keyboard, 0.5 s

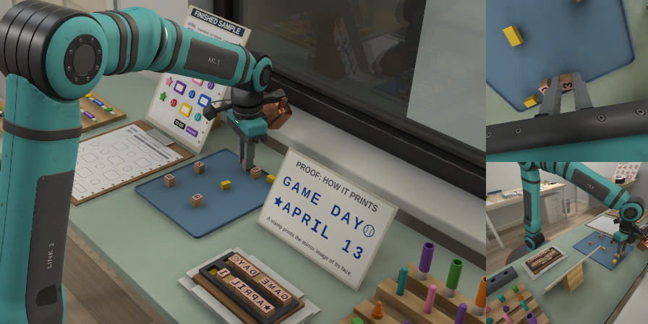R 20 765 1238, 0 100 0, -43 0 90, 19. Camera 1536, 1 53 85, 100 -2 0

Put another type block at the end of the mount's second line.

> a21 r39 s12 e4 x19
